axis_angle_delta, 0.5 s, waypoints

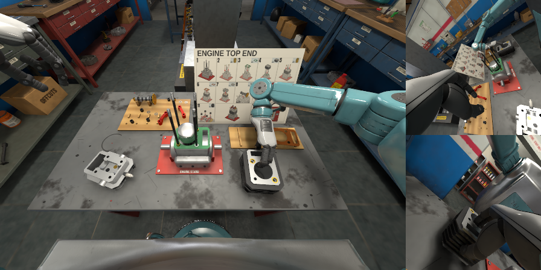R 387 -196 66, -33 3 -94, -94 6 33, 44, tips 15 16 124, 20 75 125, 4 76 125. L 431 315 327, 0 0 -100, -50 87 0, 11, tips 15 -28 125, 15 -65 126, 6 -43 74. Base. Head 0 55. Camera 181 0 494, 57 0 -82, 0 -100 0

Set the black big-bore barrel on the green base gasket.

right position: 0.0 0.1 1.5; rotation: -0.05 0.10 -0.99 0.6; gripper: 2.9; thumb: 0.3 3.7 -1.1; index: 0.0 -2.6 -0.7; middle: 0.0 -1.5 -0.4
left gripper: 1.1; thumb: 0.0 0.0 0.0; index: 0.0 0.0 0.0; middle: 0.0 0.0 0.0
head: -0.1 0.1
